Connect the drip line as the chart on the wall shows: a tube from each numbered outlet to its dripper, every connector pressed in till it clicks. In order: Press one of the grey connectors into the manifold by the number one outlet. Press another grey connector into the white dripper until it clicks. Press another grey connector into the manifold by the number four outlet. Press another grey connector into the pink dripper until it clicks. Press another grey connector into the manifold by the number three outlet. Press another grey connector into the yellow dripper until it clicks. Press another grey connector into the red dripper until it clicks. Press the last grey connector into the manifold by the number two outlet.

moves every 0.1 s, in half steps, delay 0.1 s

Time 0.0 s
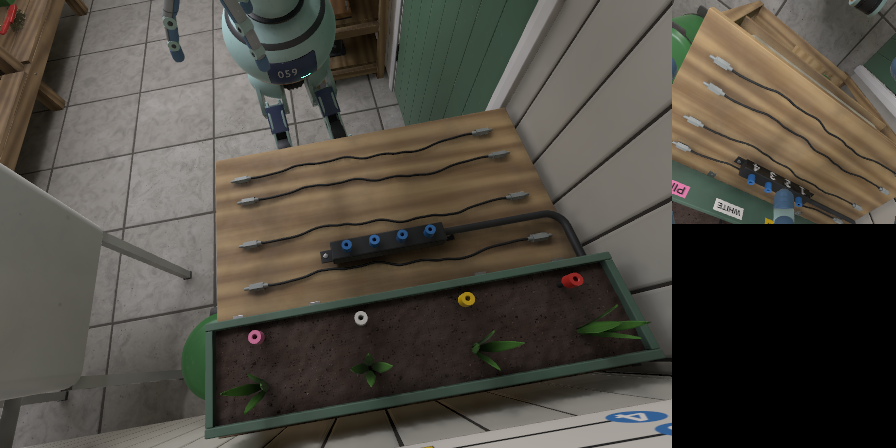C566 R450582366500600500596500528142t500418647i571541647m429541647e455495449

hold
B505501500
B518505500
B533509500
B541512500
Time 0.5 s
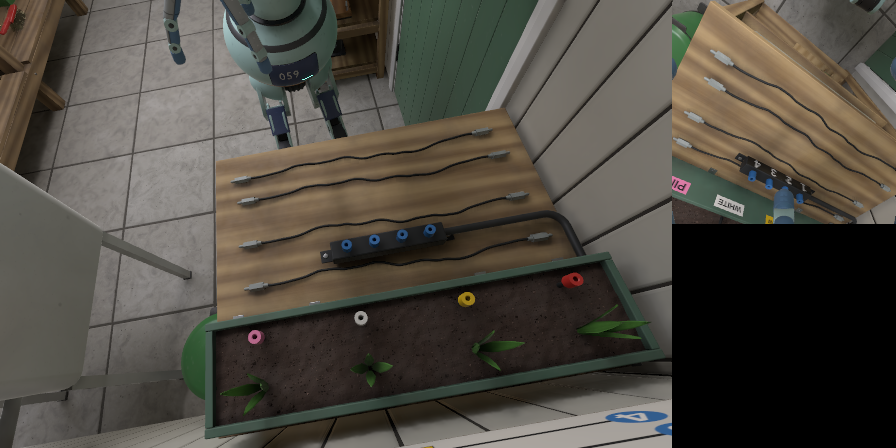C566 R452581363500600499596500528142t500418647i571541647m429541647e457495447

B540511500
B529508500
B512503500
hold
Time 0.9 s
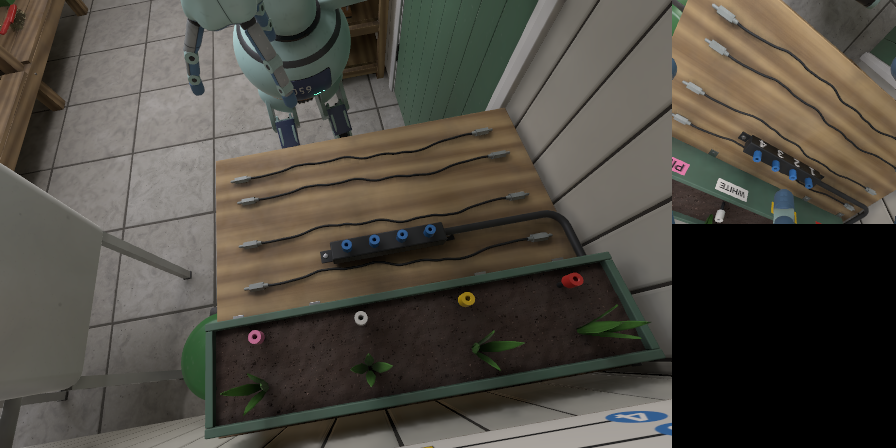C566 R461582348499600500596501528142t500418647i571541647m429541647e466495432

hold
hold
hold
hold
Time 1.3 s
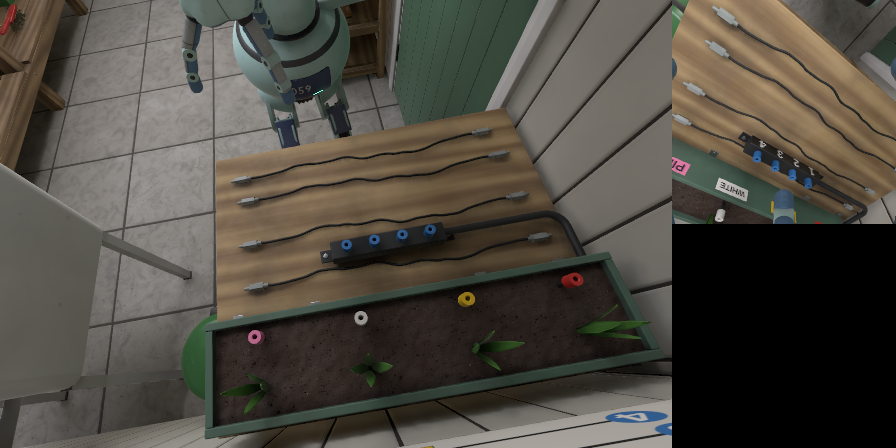C566 R461582349500600500596500528142t500418647i571541647m429541647e466495432

hold
R516504493501512497500t500505500i495497500m505497500
R534508482501524495500t500512500i490494500m510494500
R547512474502536492500i490494500m510494500
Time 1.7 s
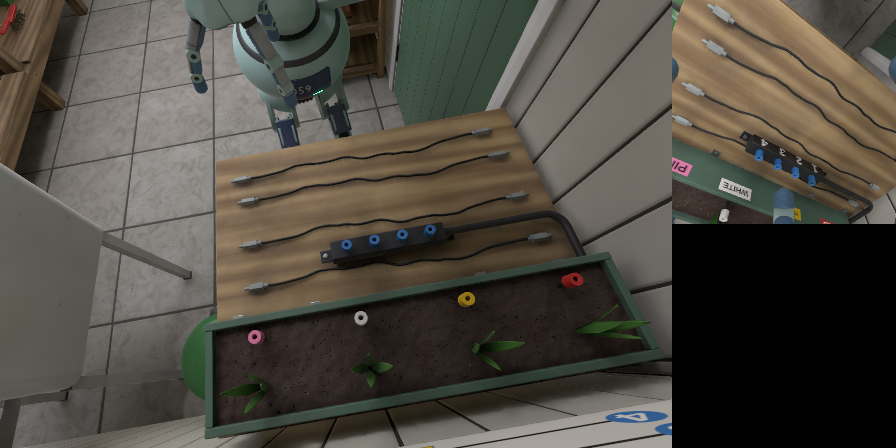C566 R463582348501600500598499521141t500421647i568539647m432539647e466495432

R556514469505548488500t500510499i491495499m509495499
R566514463505560485500t500506500i491495500m509495500
R573518459508570482500t500505500i490495500m510495500
R571518460509574480500t500505500i490494500m510494500
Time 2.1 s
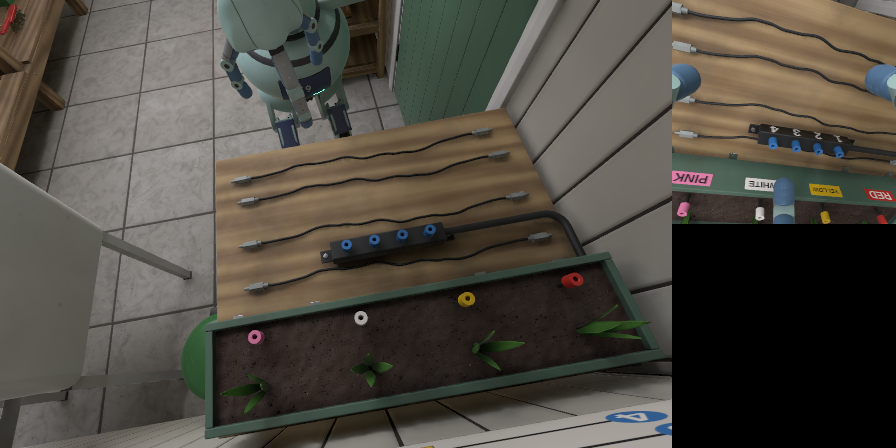C566 R477585341510599501598490481114t500434647i556532647m444532647e466496424

R566516463512574481500t500507500i490494500m510494500
R567516465517574481500t500508500i490494500m510494500
R565516464519572482500t500508500i490494500m510494500
R560516464519572482500t500508500i490494500m510494500
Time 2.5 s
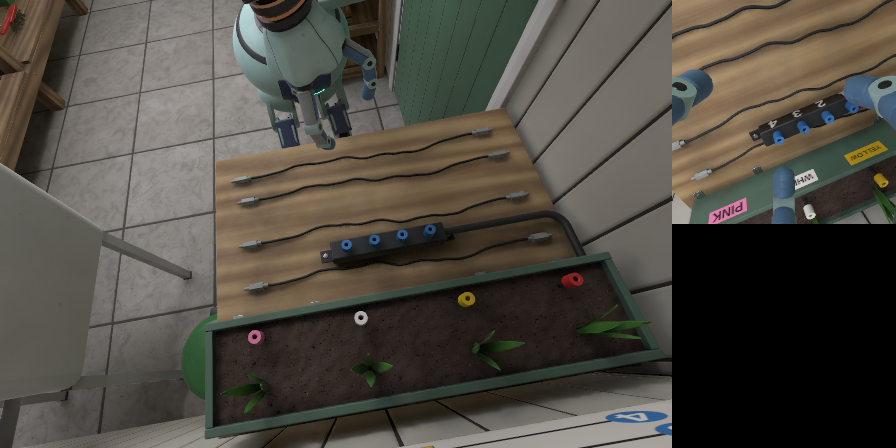C566 R492589333524597503571484431090t500442647i544525647m456525647e467499414

R560516464522574482500t500508500i490494500m510494500
R559516467525570480500t500509500i489494500m511494500
R557518466528568481500t500511500i489494500m511494500
R557518466531570482500t500512500i489494500m511494500
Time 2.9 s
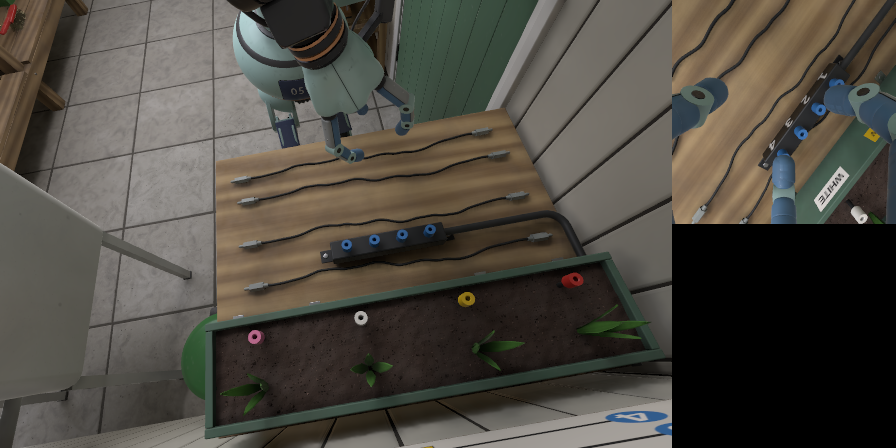C566 R506592325538592503523494403065t500452647i532518647m468518647e469503405

R558518465534568482500t500512500i495497500m505497500
R558520465535566481500t500512500i495497500m505497500
R558520465536566483500t500512500
R559522467539564484500t500505499i490494497m510494497
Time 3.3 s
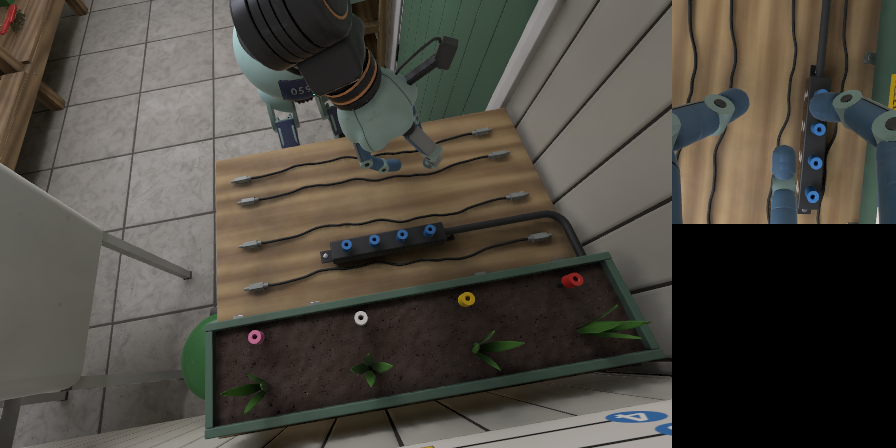C566 R519596318551586504473520406043t500467647i524514647m476514647e472508395

R559524467541562483500t500504500i499500500m501499500
R560526464544560483500t500503500
R560528464545558482500i504502501m496502501
R563534465550558482500
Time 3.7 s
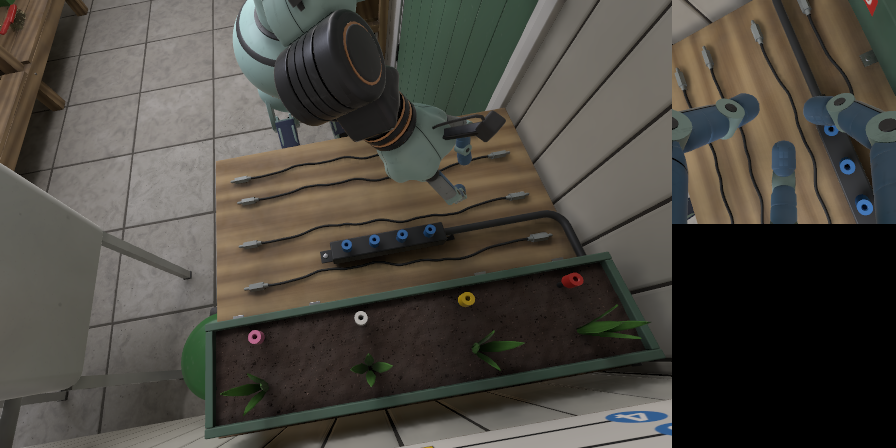C566 R533601311562578505440551439034t500473647i521513647m479512647e475516386

R566538466551556484500
R571548463553556483500
R570556465551552484500
R561562473539538488500
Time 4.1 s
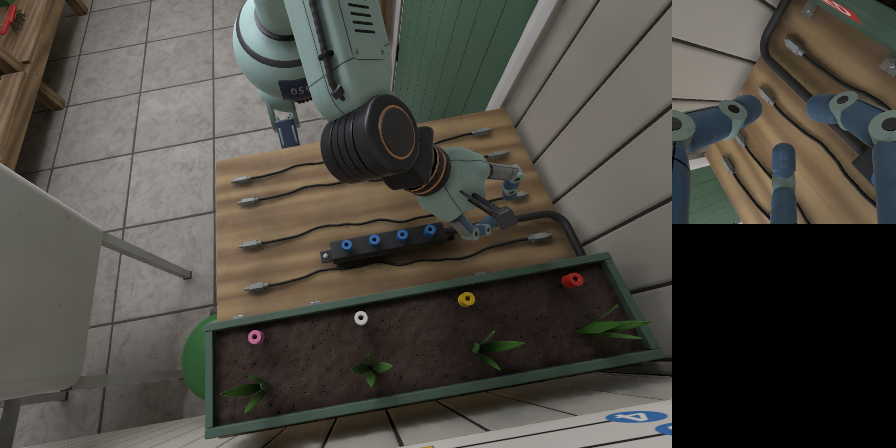C566 R546609304572570505432571485036t500474647i523513647m477513647e480527376

R549562480525524492500
R532554488511512496500
R519540496
R506520499499502498500
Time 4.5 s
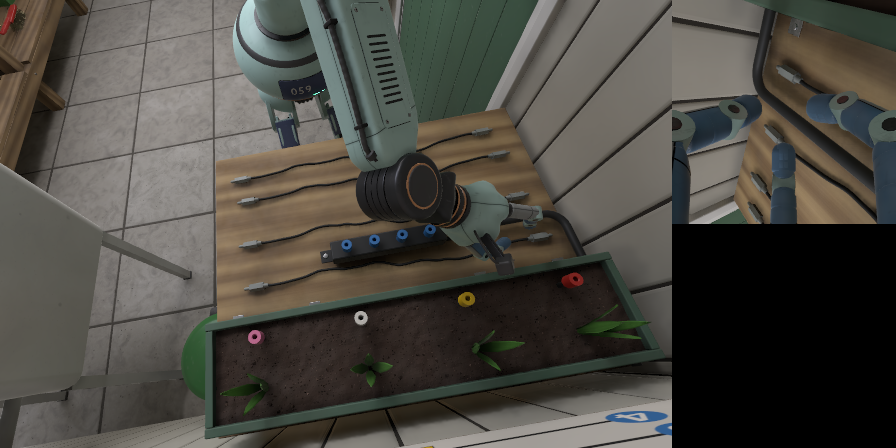C566 R558623299577564505436575515036t500474647i523513647m477513647e486539368

hold
hold
R500500500
R503500501t500494500i505503500m495503500
R511500507500502500500t500486500i512507500m488507500
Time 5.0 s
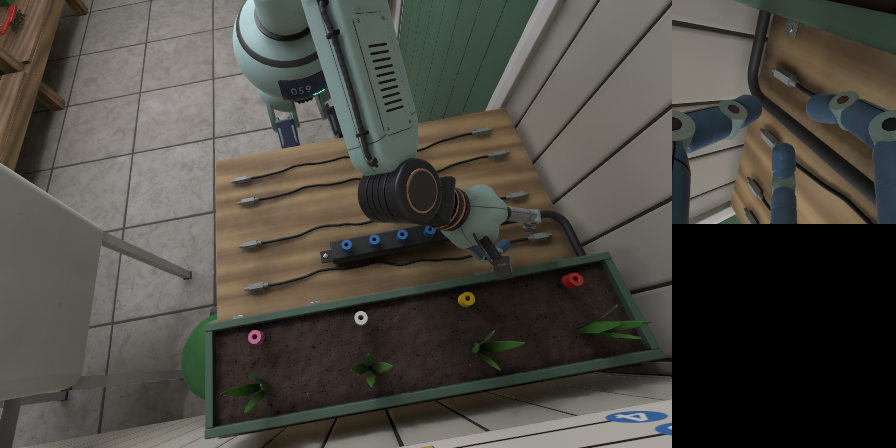C566 R559624299577564504437576515036t500474647i523513647m477513647e486540367

R522500513503504501500
R531500521507508500500
R539502526509512499500
R540502525507512500500
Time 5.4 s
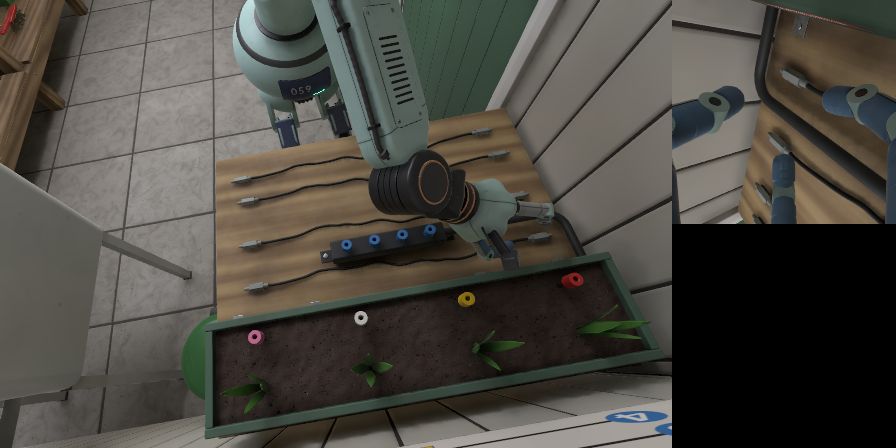C566 R563624302577564503437575519061t500461647i533519647m467519647e488539369

R541504527508512502500
R540508525510514501500
R543514526510512501500
R539518523505508501500
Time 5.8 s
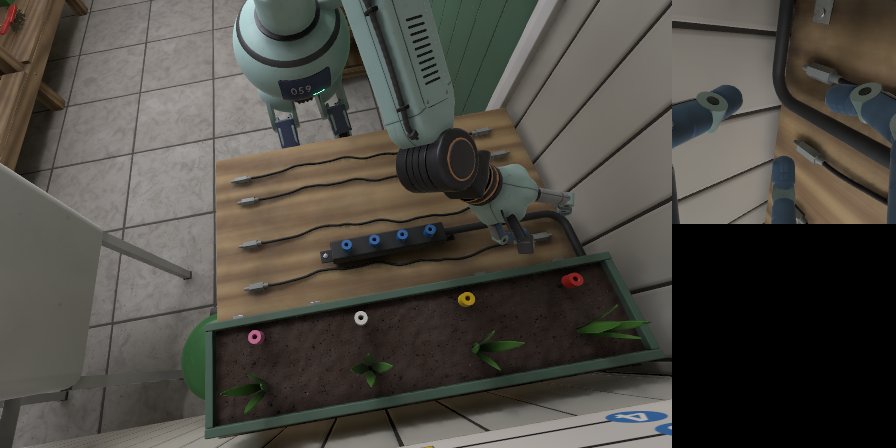C566 R572625308577564500439573530063t500460647i535520647m466520647e493537372

R536524521503506501500
R528530516
R518532508
R511526503
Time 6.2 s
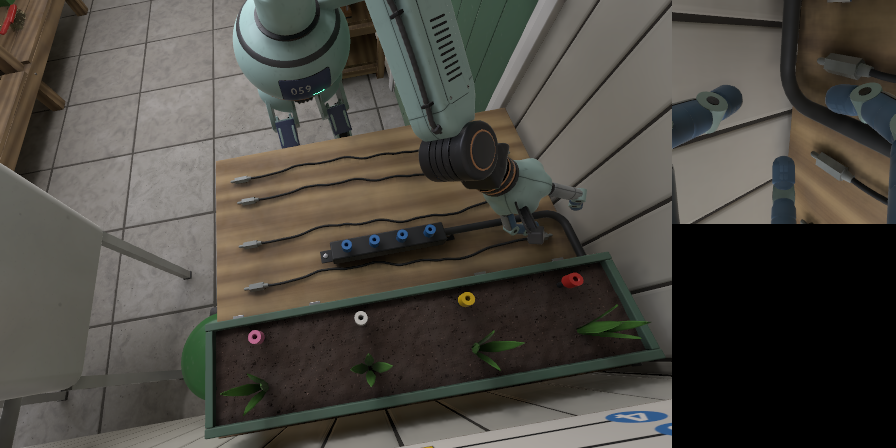C566 R580631312576564498440572535063t500460647i535520647m465520647e497538373

R504520500
R500510493
R501504486
R502502480
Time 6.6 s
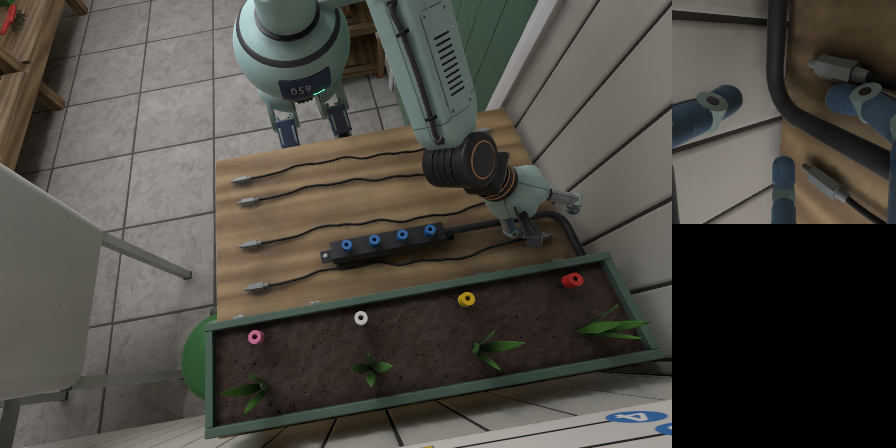C566 R581635312577564498440572535063t500460647i535520647m465520647e498541372

R502500480
R503500482
R503500482
hold
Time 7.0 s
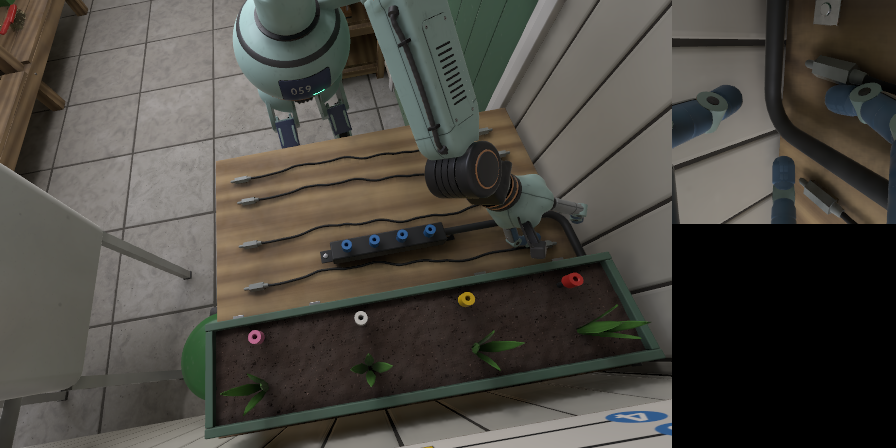C566 R582635308576564498440572535063t500460647i534520647m465520647e499544370

hold
hold
R499488498t500512500i490494500m511494500
R496478498
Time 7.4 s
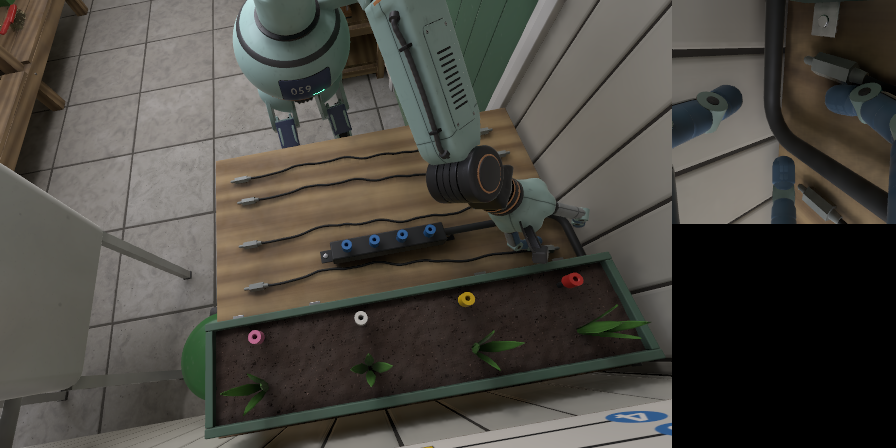C566 R582635307576564498440572535063t500460647i534520647m465520647e499546370

R489472493t500512500i490494500m511494500
R481474488t500507498i491495497m509495497
R475478482497498499500t500502500i497499500m502499500
R471484478493494500500t500508497i491495496m509495496
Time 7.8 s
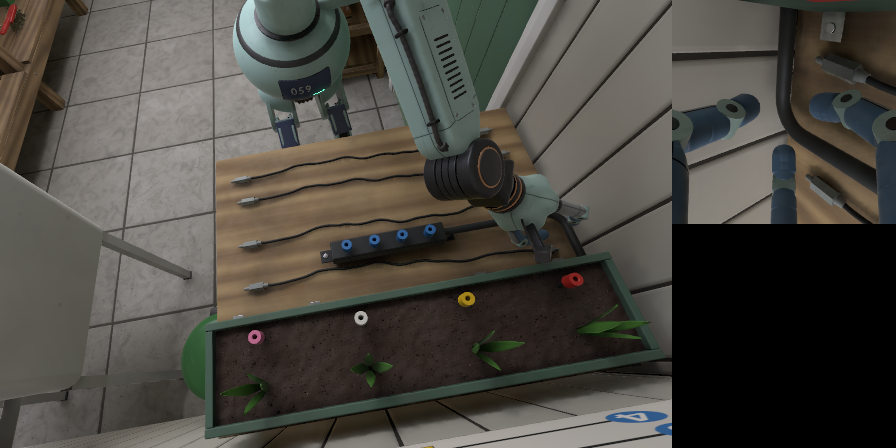C566 R580630305577564498440572535037t500474646i523513646m477513646e497543370

R467490476490494499500t500498501i502501501m498501501
R467496476488494500500t500498501i502501501m498501501
R468502477488494500500
R473506479491494501500
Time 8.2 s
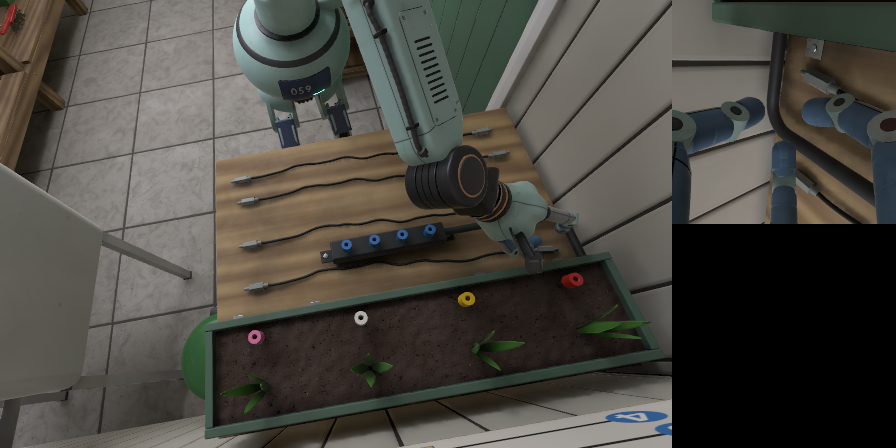C566 R574627300577564497440574529029t500477646i520511645m481511645e493542369

R478508483494496501500
R486510488496498500500
hold
hold
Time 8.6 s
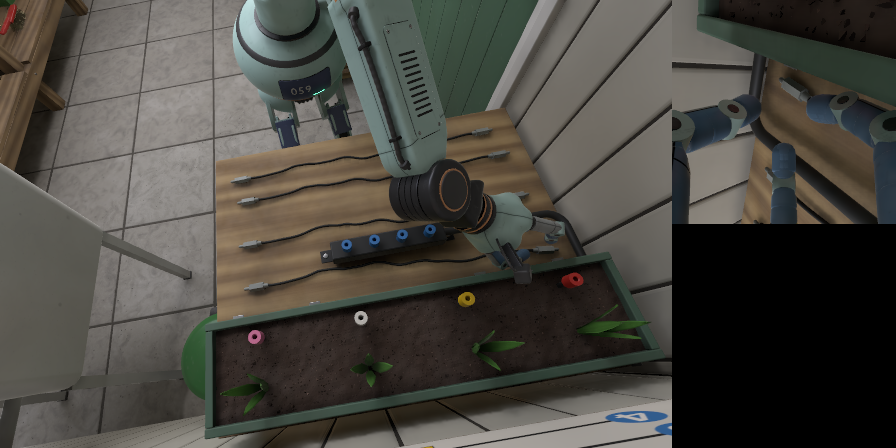C566 R568629296577564496438576521036t500474647i522513646m478513646e491544367

hold
R512506500t500503499i497499499m503498499
R525510499t500507498i492495497m508495497
R532516499t500503499i497498499m504498499
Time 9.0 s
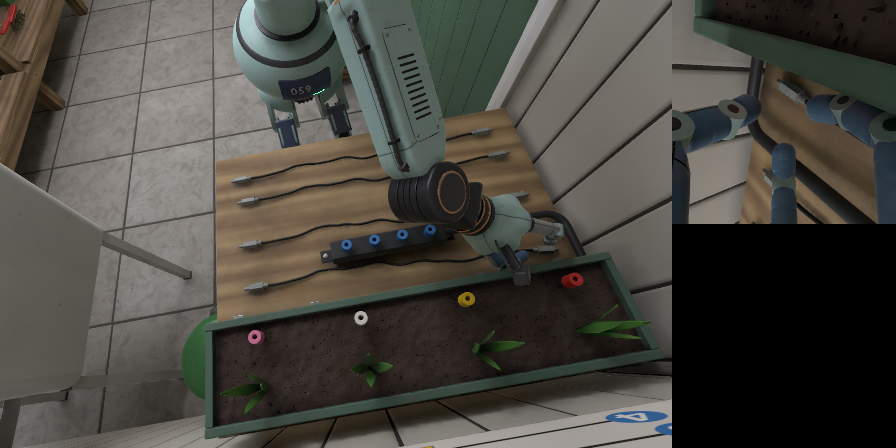C566 R569630296577564496438576521035t500474647i522513646m478513646e492545367

R534518498t500507498i492495497m508496497
R530522499499502498500t500497501i503502502m497502502
R522522498
R518520499500502500500
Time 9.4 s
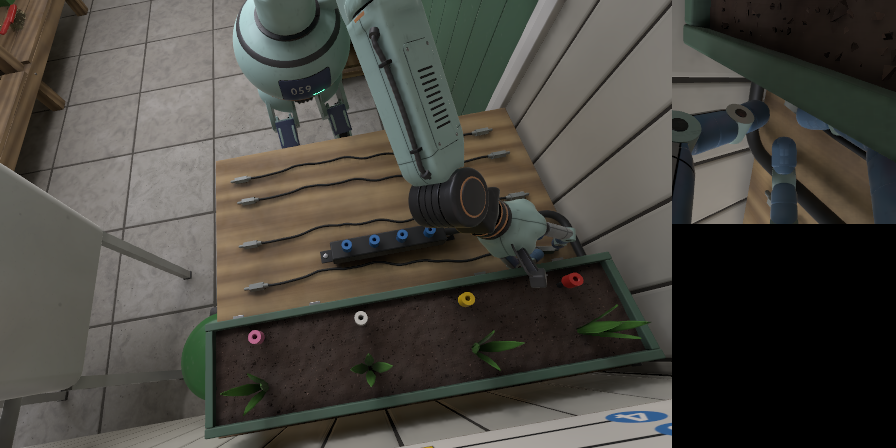C566 R576634295577564496438576522021t500480645i516509644m485509644e495550366

R513516499
R509514499
R504512500
R503506501i501500500
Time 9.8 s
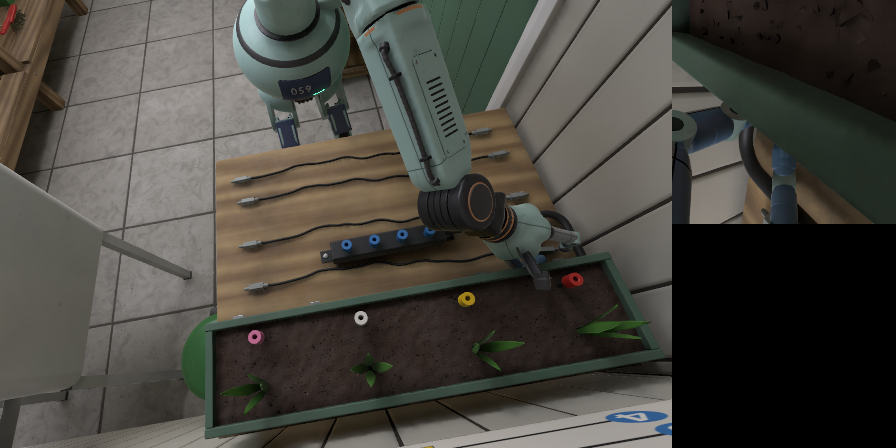C566 R579637295577564495439576522031t500476646i520512646m480512647e497553365

R502504499
hold
hold
hold
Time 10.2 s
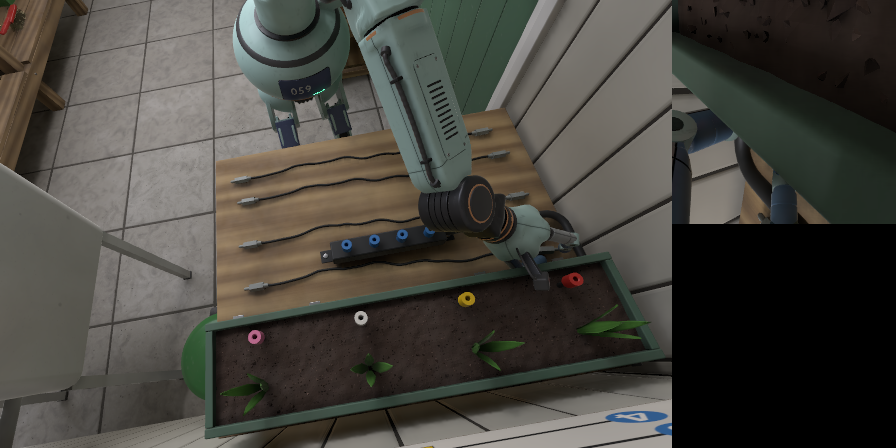C566 R579638295577564495439576522031t500476646i520511646m480512647e498554365

R500506500t500511500i491495501m510494500
R500510500
R502510499t500511500i491496500
Rt500505497i492497496m508495495
R501502497t500511493i484493489m518491488
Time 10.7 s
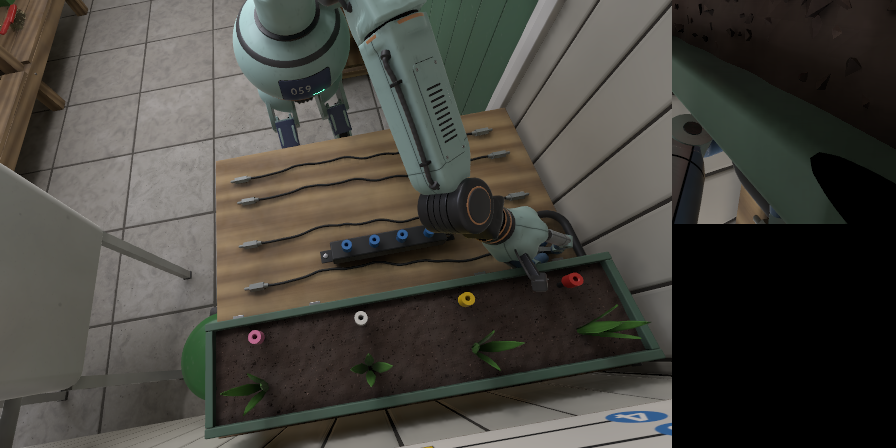C566 R579640295577564495439576522012t500486646i513505647m487507647e498555365

Rt500515490i477489483m525487482
R500502500t500515491i476490483m524488482
R500502500t500513492i473490481m527489480
R500502500i473490480
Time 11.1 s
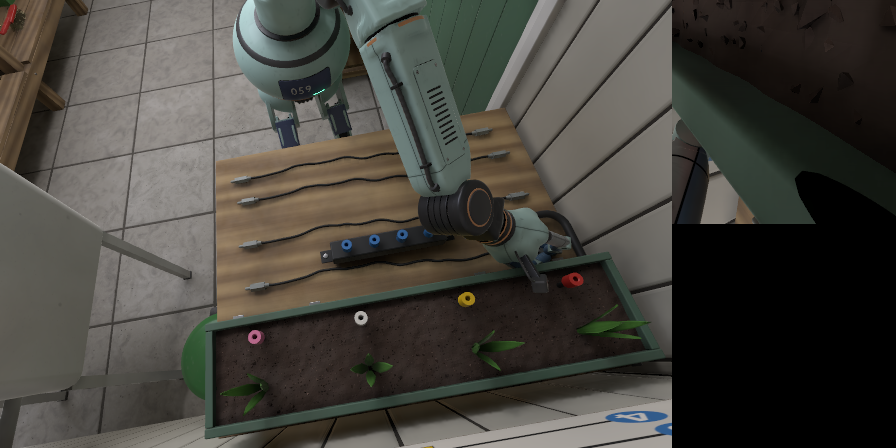C566 R579640295577564495439576522002t500494641i511501644m490502644e498555365

R500502500
hold
hold
R500484500
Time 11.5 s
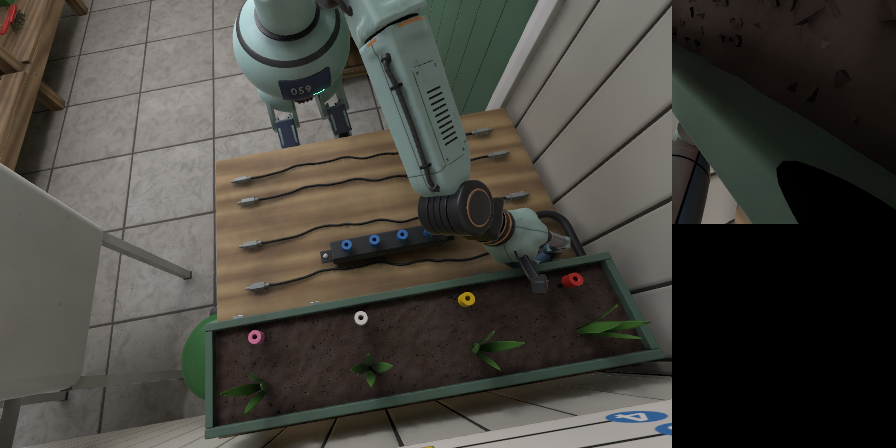C566 R579640295577564495439576522002t500495641i511501644m490502644e498555365

R498462501
R494438501497494511500
R489422504493488523500
R482412509488482535500
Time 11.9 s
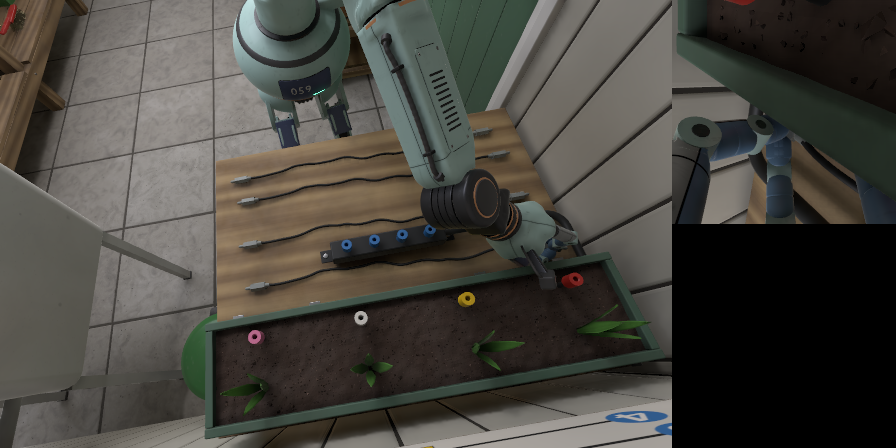C566 R578633295575566496436574520001t500495641i511501644m490502644e497550366

R475412513487478545500
R466416513484476551500
R460428515484476551500
R456438517484476551500
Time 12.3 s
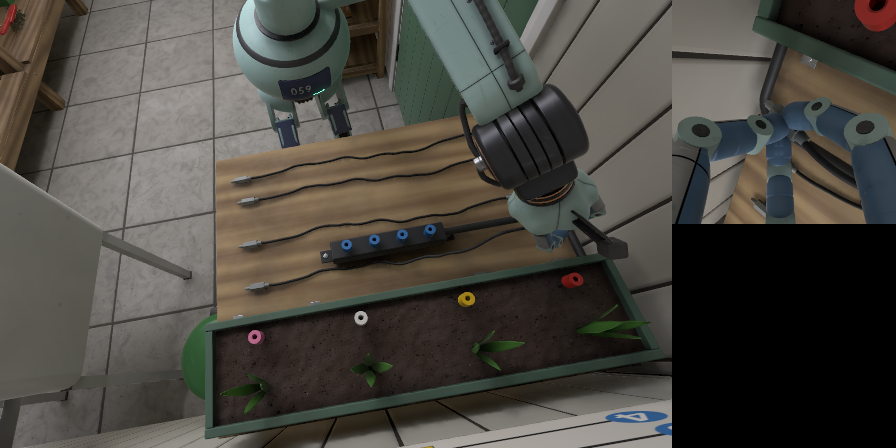C566 R572615297552585497415552502001t500495641i511501644m489502644e498540373

R452444517483476554500
R446454518483476554500
R442464520485476553500
R439474522485476553500
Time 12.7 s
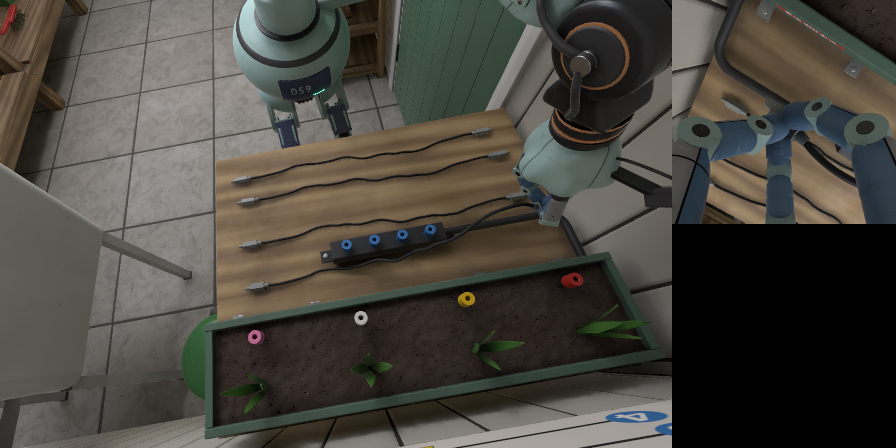C566 R562604300522597492404521484001t500495641i511501644m489502644e501535378

R434486523485476553500
R430502523485476553500
R429522521483476554500
R435548516483476554500
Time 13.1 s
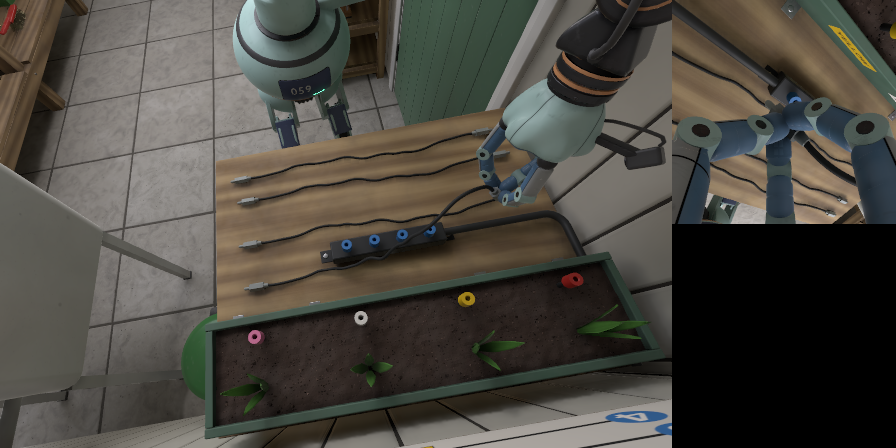C566 R545599305483596479409476465001t500495641i511501644m489502644e502528385

R445568509486476550500
R462578502489482539500
R480578498492488526500
R491562496497494514500
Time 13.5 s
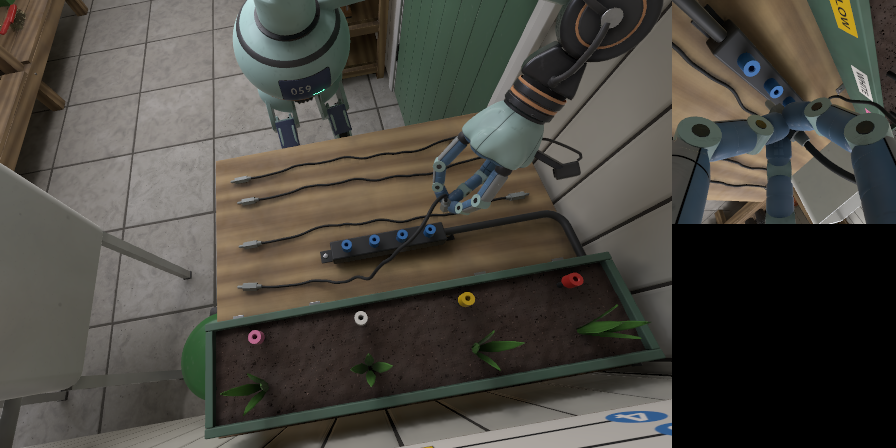C566 R532612306456582464430443456001t500495641i511501644m489502644e505528387

R497546495
R498524497
hold
hold
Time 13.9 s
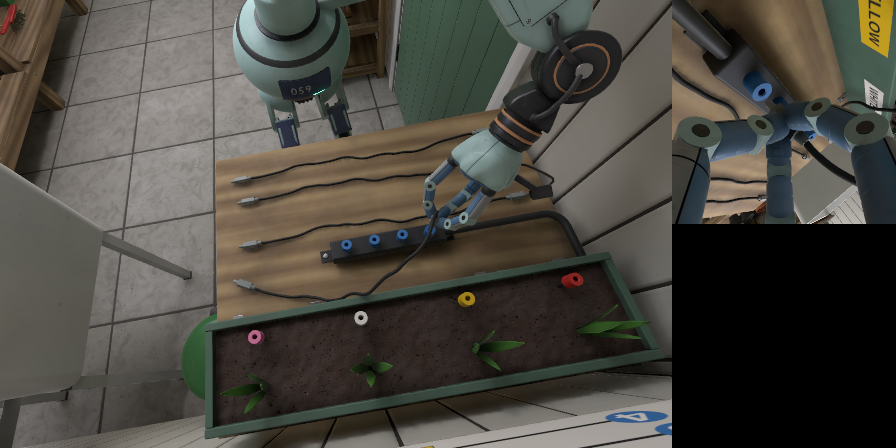C566 R531622305452579461435438456001t500495641i511501644m489502644e508533385

hold
hold
hold
hold
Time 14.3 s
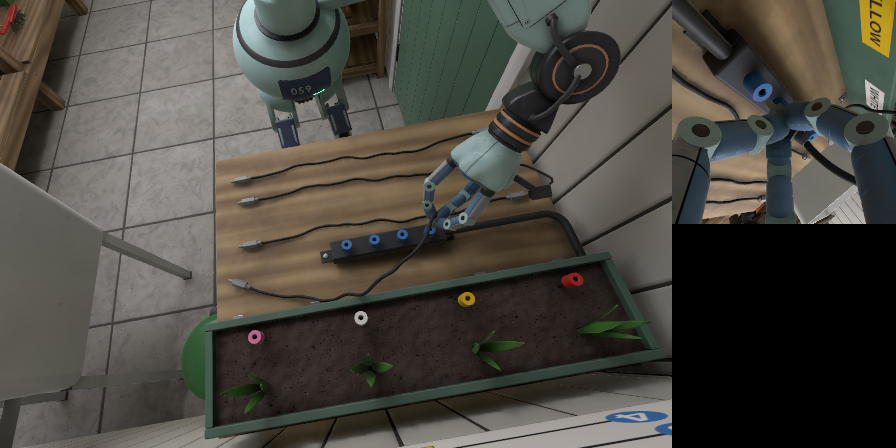C566 R531622305452579461435439456001t500495641i511501644m489502644e508532385

hold
hold
hold
hold
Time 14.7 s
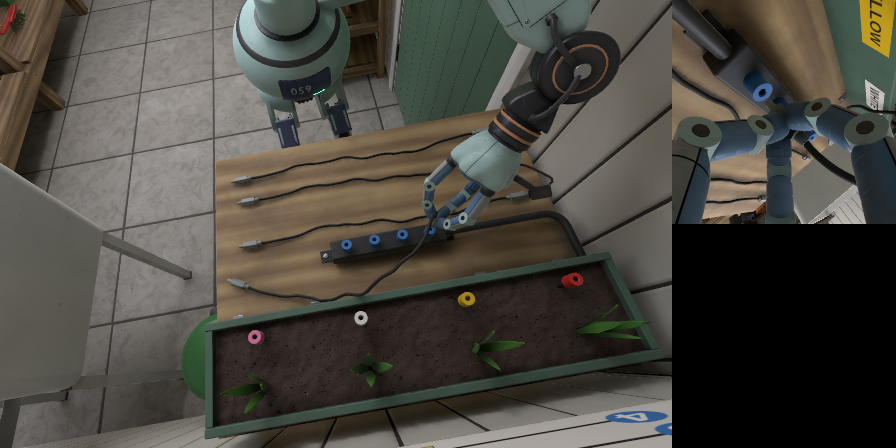C566 R531622305452579461435439456001t500495641i511501644m489502644e508532385

hold
R503504501496500505500
R505508501491500508500
R504510502489500509500
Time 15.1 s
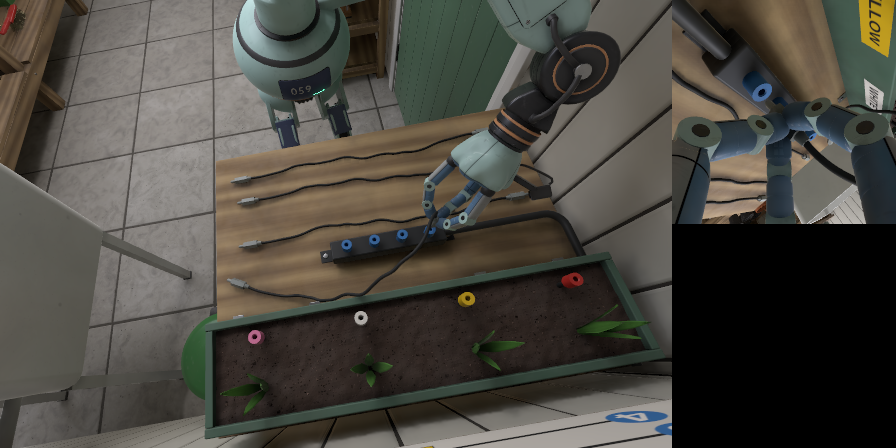C566 R531622305451578460436437456001t500495641i511501644m489502644e508533385

R501512502491500508500
R503512501496500505500
R502510499
R500510500
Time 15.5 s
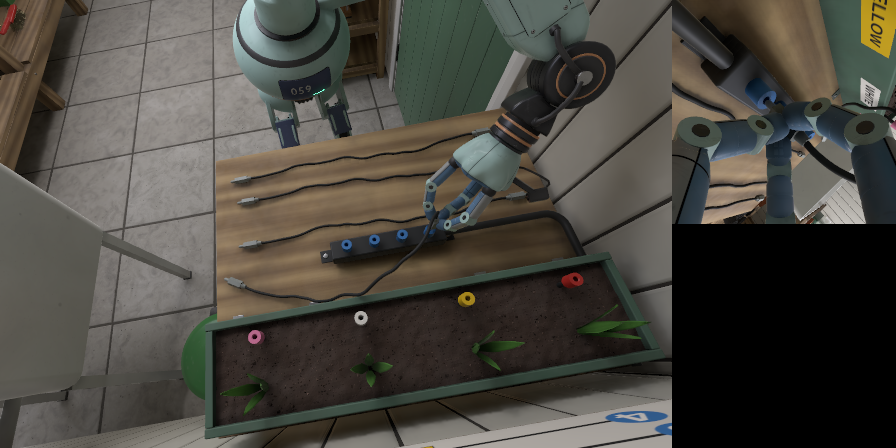C566 R532624305447573456439431460001t500495641i511501644m489502644e511535385

R498512501
R500514500
R500514500
R500516500
